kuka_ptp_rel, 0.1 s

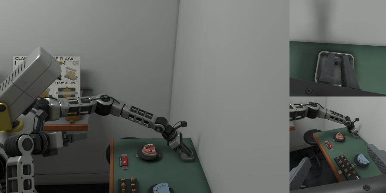R joints 67 40 -12 140 -82 83 2, 296 -68 366, 36 85 -39, 90 -20 38, 110. L joints 83 39 -103 44 -91 29 14, 718 401 28, 71 3 -70, 5 -100 0, 14. Torso joints 381. Camera 647 -926 975, -11 89 -44, 99 14 4

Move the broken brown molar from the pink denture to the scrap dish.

L: PTP_REL {A1 1.67, A2 1.94, A3 -1.15, A4 4.04, A5 -2.01, A6 1.02, A7 3.29}
L: GRIP(23.7)
